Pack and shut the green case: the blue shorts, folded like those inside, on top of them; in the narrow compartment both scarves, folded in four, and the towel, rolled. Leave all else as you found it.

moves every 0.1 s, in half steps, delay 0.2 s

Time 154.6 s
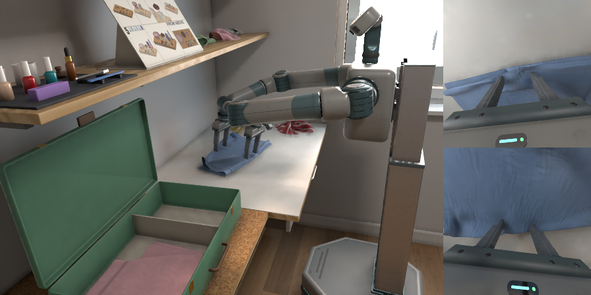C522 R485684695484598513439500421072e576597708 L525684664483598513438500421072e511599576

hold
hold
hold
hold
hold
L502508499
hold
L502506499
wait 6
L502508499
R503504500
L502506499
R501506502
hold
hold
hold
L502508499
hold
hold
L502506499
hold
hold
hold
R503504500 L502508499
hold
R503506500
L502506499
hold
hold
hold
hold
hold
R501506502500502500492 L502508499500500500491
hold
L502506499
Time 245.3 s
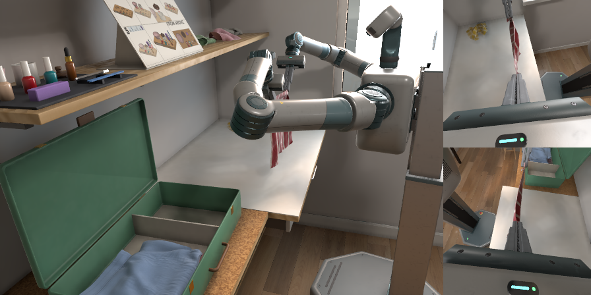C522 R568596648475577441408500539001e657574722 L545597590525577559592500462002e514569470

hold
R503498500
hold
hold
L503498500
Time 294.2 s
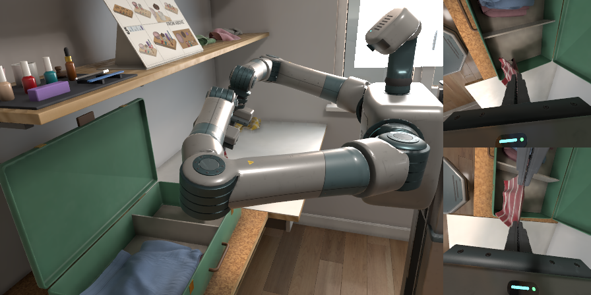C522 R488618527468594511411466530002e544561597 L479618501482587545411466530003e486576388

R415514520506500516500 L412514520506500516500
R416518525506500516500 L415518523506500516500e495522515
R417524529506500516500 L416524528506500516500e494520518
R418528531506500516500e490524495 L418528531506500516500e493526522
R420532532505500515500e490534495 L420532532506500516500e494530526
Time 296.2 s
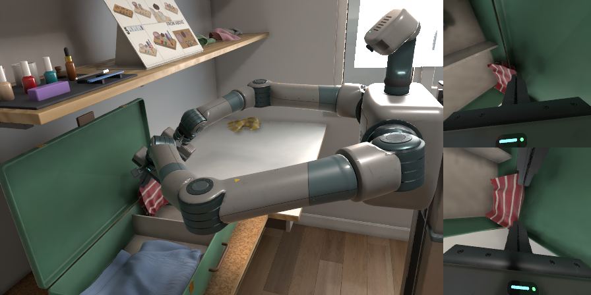C522 R426643546439577521428436525002e533583586 L417643520456571555427436525003e483597406

hold
hold
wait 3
L503496500
hold
hold
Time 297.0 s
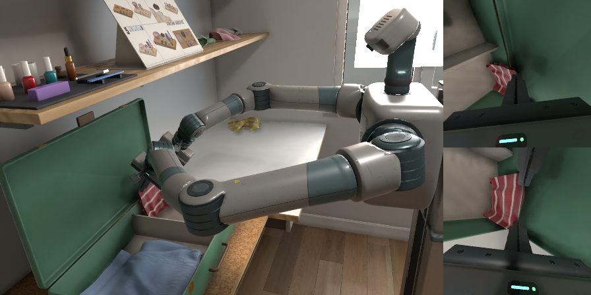C522 R425647547439577521428436525002e533585585 L416647521456571555427436525003e483599407

R506504498499500498500 L506502498500500500500
R510510497 L510508497499500498500
R516518494498500494500 L516516491499500496500
R522522492496500493500 L523522490498500494500
R532524488497500490500 L534524487498500491500
R542522485495500488500 L542522485495500488500
R551518483495500488500 L550518481495500488500
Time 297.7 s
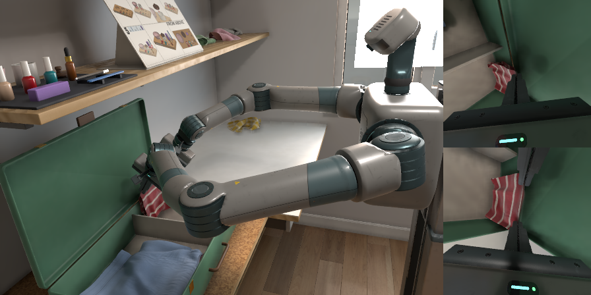C522 R426649546441578520426438526002e533586585 L417649520457572554426437526003e483600406

R555516482495500488500 L555516482494500487500
R555518482495500485500 L555518482494500487500
R554520483495500485500 L554522483495500485500
R552526484495500485500 L552526484495500485500
R551530483495500485500 L551530483495500485500
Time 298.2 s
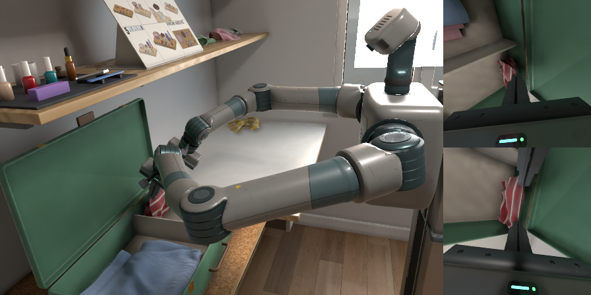C522 R435653543447583518422444527002e534587587 L426653517463577552421444527003e484601403

R549534484495500485500 L549532484495500485500
R547536484495500485500 L547536484494500487500
R545538485494500487500 L544538484494502487500e503512495
R544540486495500485500 L542538485494502487500e503510495
R539540487495500485500 L539538487495500485500e501510502
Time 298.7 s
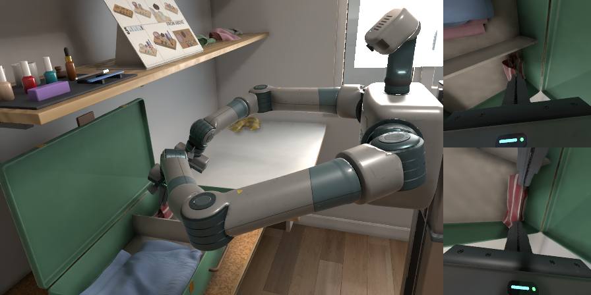C522 R445660540456588515417453529002e535589589 L436659513471582550416453529003e484603400

R535538489494500484500 L536538490494500484500
R533538490493500482500 L533540490493500482500
R532538491493500482500 L531540490493500482500
R529540491494500481500 L531540490494500481500
R528540489494500481500 L529538491494500481500
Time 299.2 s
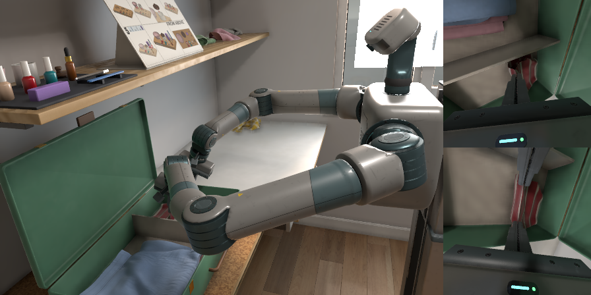C522 R452668537465593512412463531002e535593589 L443667511480586547412463530003e485605399

R526538491494500481500 L526536491493500482500
R525536492493500482500 L525536492493500482500
R522532495494500484500 L520534493494500484500
R517528496494500487500 L517528496495500485500
R513522497495500488500 L513520497495500488500
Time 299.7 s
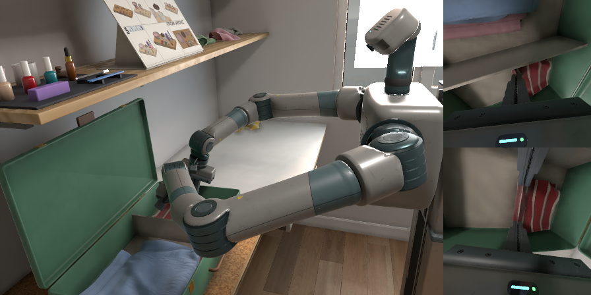C522 R457676535477597508408476532002e534597587 L448675509491590543408475532003e485608401

R509516498 L510514497497500490500
R507508499498500494500 L506510498
hold
R503500500
hold
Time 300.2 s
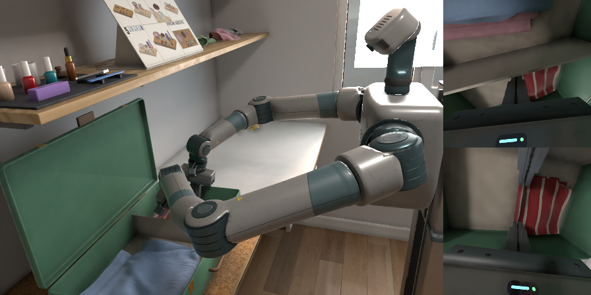C522 R459680535485599505407484532002e534600586 L450680508498591541407484532003e485610403

hold
R506496498 L506502498497500500500
R510494497500500497500 L509502495496500498500
R513492497 L513500494
R513492497 L513500494497500497500
L512498495497500497500
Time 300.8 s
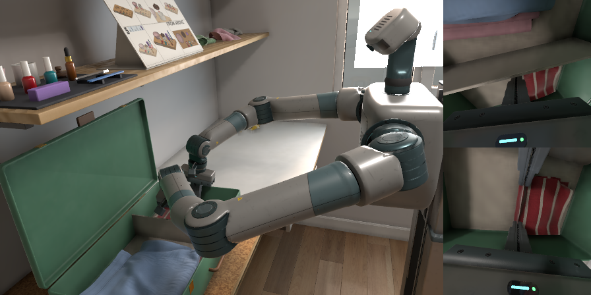C522 R460681534485599505407485532002e534600586 L451680508499592540407484532003e485610403

R507494499
hold
hold
hold
R503498500500500500510 L504498499500500500510
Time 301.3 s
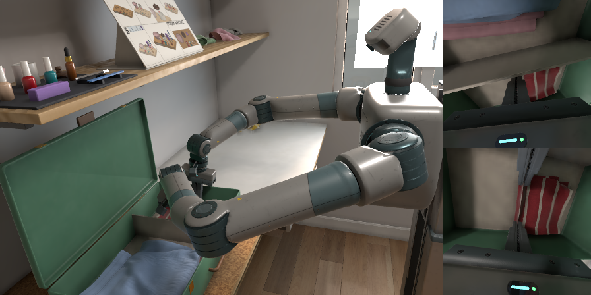C522 R461680534486599505406486532002e534599586 L452680508500592539406486532003e485610403

R503498500502500499518 L504498499500500500517
R504498499
L504496499501500502500
R504498499499500498500
L503496500
hold
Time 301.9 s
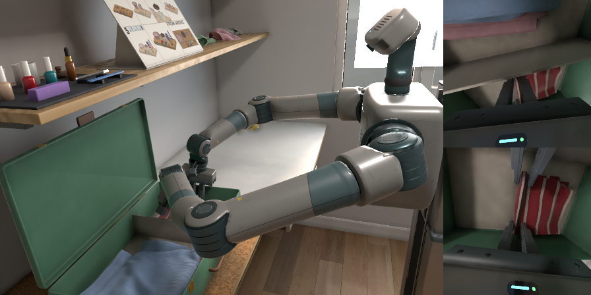C522 R462680534487599505406486532020e534599586 L453680507500592539406486532020e485610403

hold
hold
hold
R513488497500500500503 L513486497499500498503
R523474493499500498508 L523474493499500496508
R533452490497500497500 L533452490498500494500
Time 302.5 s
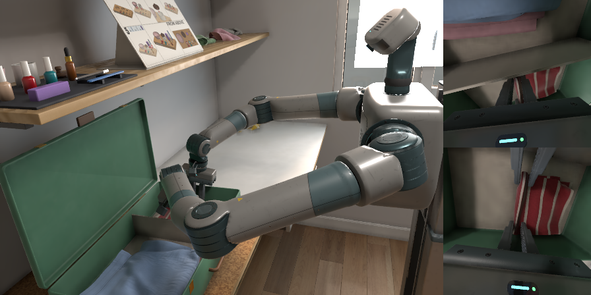C522 R462680534488599505406487532020e534599586 L453680507500592540406486532020e485610402

R539430487498500494507 L539430487498500491507e494462490
R539402487496500493500 L539400487498500491500e491444489
R535380489498500491505 L535378489497500490505
R533378490498498491500 L533378490495498491500
R532390491498494491503 L529390491495494491503
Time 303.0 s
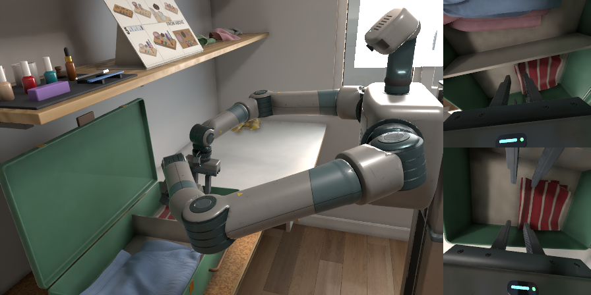C522 R468668532490599503406490533040e535594588 L459668505504592538406490532040e485604399

R533416498499484493500 L527416485491484492500
R535438501499476496500 L521440479486474493500
R539456509499468496500 L520454475483466496500
R541464515500466497504 L518464469480462496504
R544468520500464497500 L518468463480460496500
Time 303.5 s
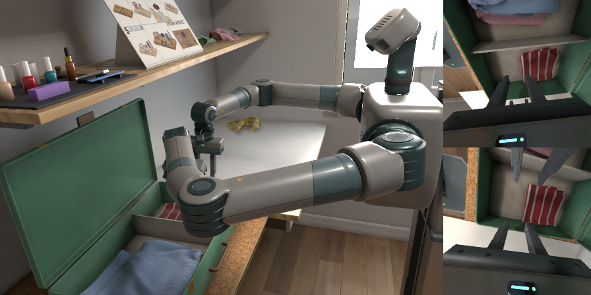C522 R474650531495600502403494525043e536583591 L464650502505594534403497524043e484593398

R546472523500464497500 L517472459480460496500
R548476528499464496500 L516476454480460496500e499464498
R549478532499464496504e518496524 L515476453480460496504e500464497
R551480535500464497500e533488538 L515480450480460496500e500466497
R552482537500464497500 L517482449480460496500
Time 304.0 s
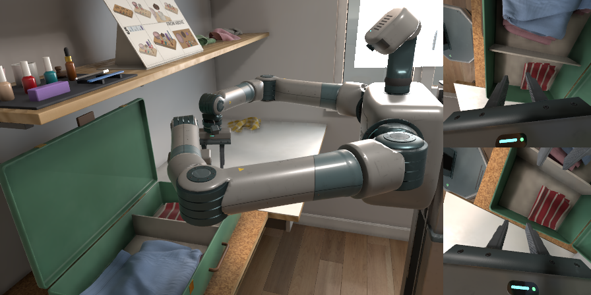C522 R482644535496600500400496500051e541580597 L467644495501598522400501497051e483586397

R552482537500464497500 L520484449480460496500
R552484537500464497505 L520482449480460496505
R554486535500464497500 L520486449480460496500
R554488535500464497500 L521486451480460496500
R554488533500462497500 L522486455483460496500
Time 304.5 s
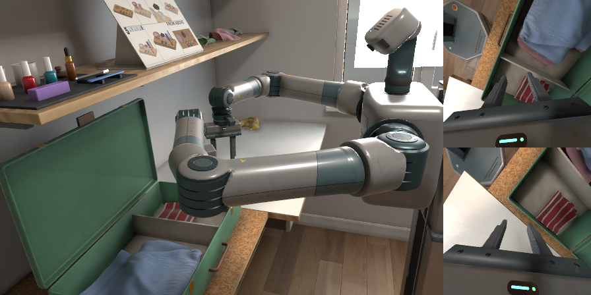C522 R492641542498600500403498475056e548578606 L470641485499600509405502469056e484580395

R554488533500460497500 L525488458489460496500
R554488530500458497500 L526488459493460498500
R553488531502456499500 L526488459497460500500
R554488530502456499500 L527488458498460501500
R556488531502456499500 L529488460500460500500
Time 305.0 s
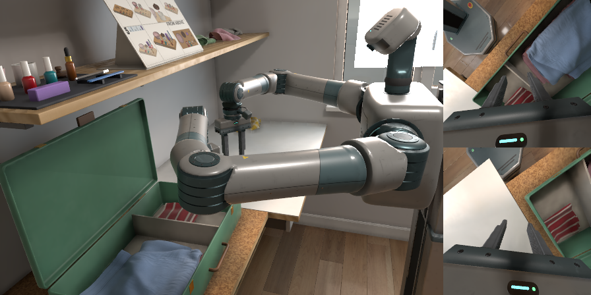C522 R502639549499600499413499450056e556578613 L474639476500600500417500444056e485577393

R556490531500456500500 L530490461500460500500
R557490533499456498500 L530490461499460498500e511492464
R559492531499456498500 L531490463499460498500e511492467
R560492533502456499500 L531492463500460500500e513492466
R560492533502456499500 L533492461500460500500e514492464
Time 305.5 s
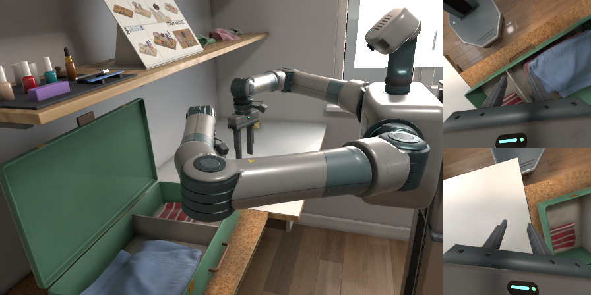C522 R513637555499600499432499427056e565578621 L479637469500600500435500424056e487575385

R560494533502456499500 L533494461500460500500
R556494531500458500500 L531494463500462500500
R550496528500462500500 L530496467499466498500
R542496522500470500500 L523498472499474498500
R531498515500478500500e530498514 L519498479500480500500
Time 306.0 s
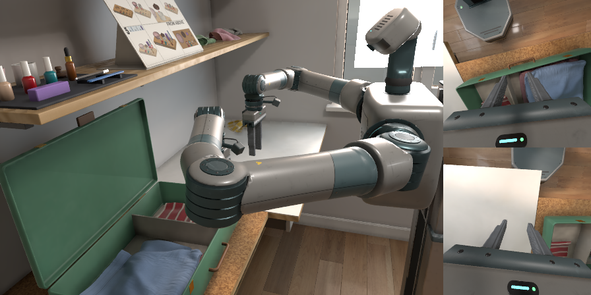C522 R524636562499600500457499410056e576578627 L485636461500600500458500409056e490574377

R521498509500486497500
hold
hold
R503498500500500500500
hold
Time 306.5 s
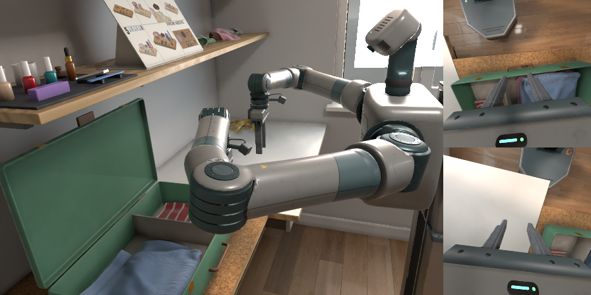C522 R528636565500600499469500405056e582578630 L488636458500600500468500405056e492574374

hold
hold
B501495498
B502487495
B504476491
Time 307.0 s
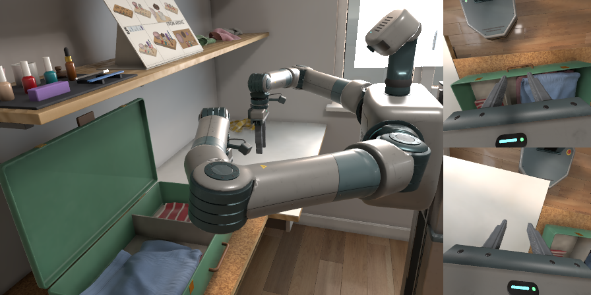C522 R529636565500600499469500405056e582578630 L488636458500600500468500405056e492574374

B505467487
B507458484
B508450481
B509444478
B509439476
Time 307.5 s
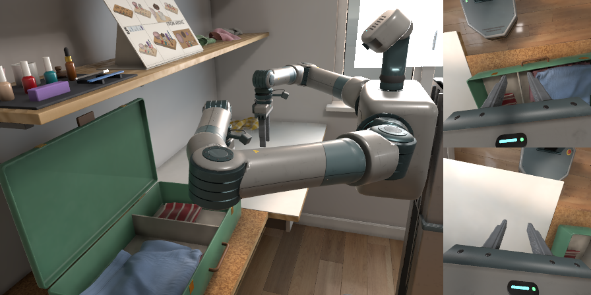C522 R536636585500600500464500407056e591578645 L490636481500600500464500407056e490574393

B510435474
B510432473
B510431472
B510430472
B510432473
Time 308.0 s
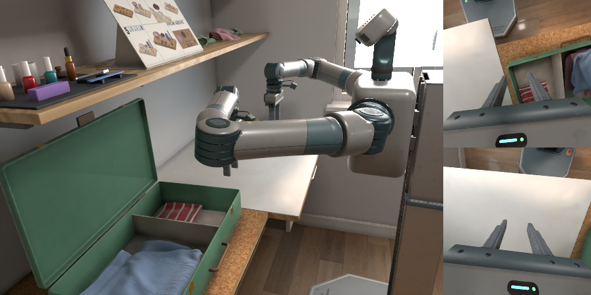C522 R553636626500600499456500410056e613578680 L498636527500600500456500410056e490574437

B510435475
B509440476
B508445478
B507452481
B507460484
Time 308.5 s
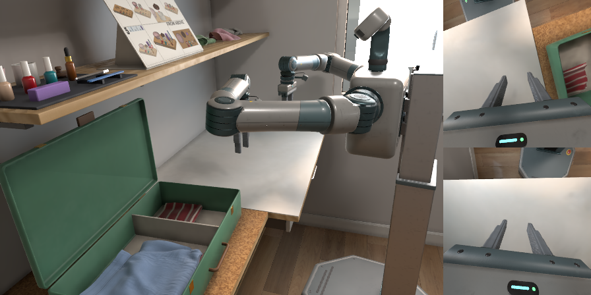C522 R575636667500600499448499415056e640578715 L511636573500600500447500415056e495574485

B505469487
B504478491
B502488495
hold
hold
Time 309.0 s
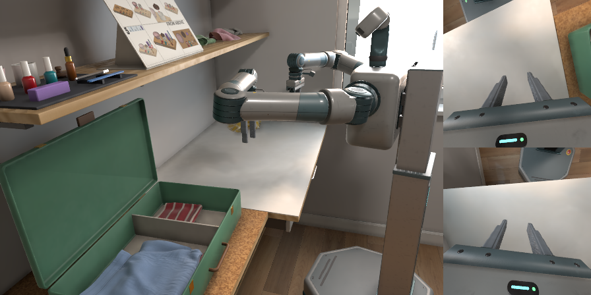C522 R588636687500600499443499418056e657578734 L519636596500600500443500418056e499574512

hold
hold
hold
hold
hold
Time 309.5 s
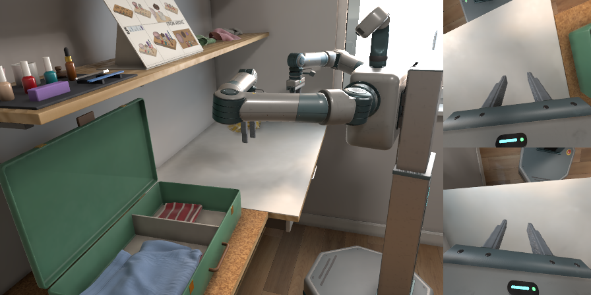C522 R588636687500600499443500418056e658578734 L519636596500600500443500418056e499574514

hold
R495500510
R487504525503500500503
R474508546506500500500
R461512565507500499500
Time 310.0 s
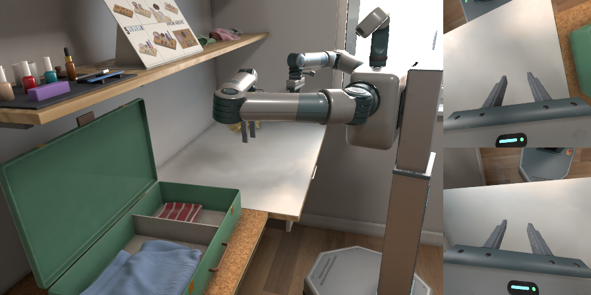C522 R588636688500600499443500418056e658578735 L519636596500600500443500418056e499574514

R450516583510502499500
R442520595513502500500
R438522603514502498500
R436522607514500498504e466504495
R435522608514500498500
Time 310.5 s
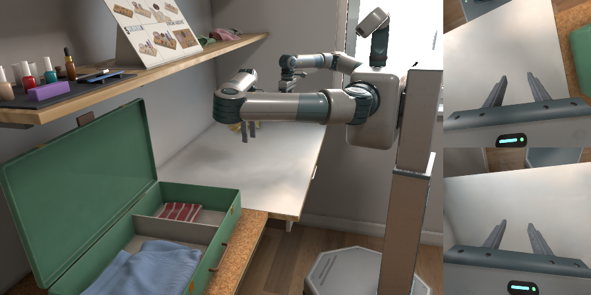C522 R579639702501600505443504418059e655580734 L519636596500600500443500418056e499574514

R433520610516500500506
R435520608516500500500
R436520610516502500500
R436522610516502500500
R435522611514502501503
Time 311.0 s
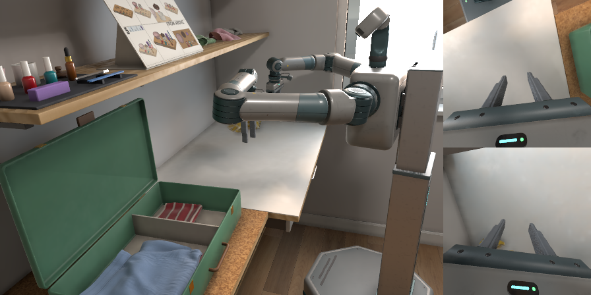C522 R565643723502599513443512419065e648581733 L519636596500600500443500418056e499574514

R433520610514500501500
R434520607514500501500
R438518600516500500500
R446516591514500501500
R457512573511500501500
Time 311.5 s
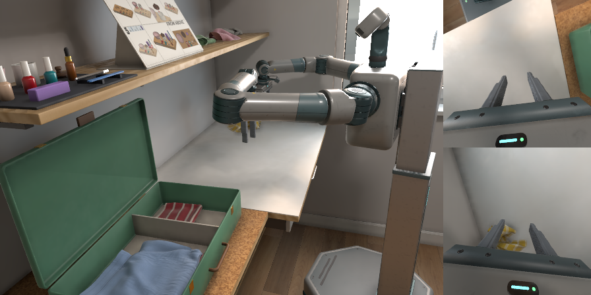C522 R552648745503598521442519421068e637583730 L519636596500600500443500418056e499574514

R467508554508500501500
R480504533
hold
hold
R501498502
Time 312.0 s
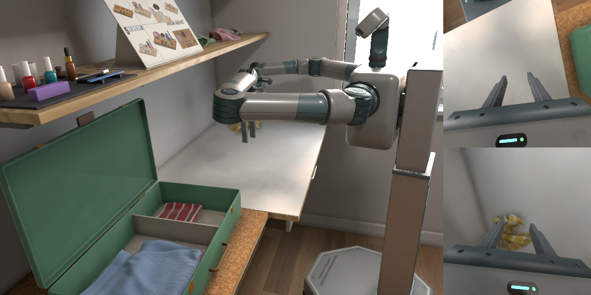C522 R545651757504596527442524422068e627584726 L519636596500600500443500418056e499574514

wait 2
R502498499
hold
R496502501500504503500
R490510503502508506496
R481518506501512510500
R474526509502516514492
R465534514502522517500
